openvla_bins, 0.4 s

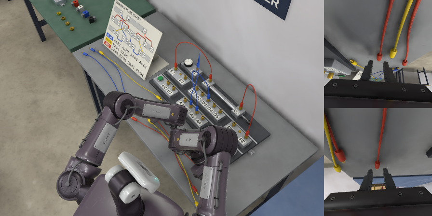R 220 313 1373, 48 83 29, 73 -56 38, 26. L -45 18 1603, -39 -3 92, -81 48 -33, 26. Base. Camera 1333, -4 -59 -80

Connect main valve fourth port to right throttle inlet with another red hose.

128 136 139 127 128 128 61 128 136 138 128 128 128 62 128 128 128
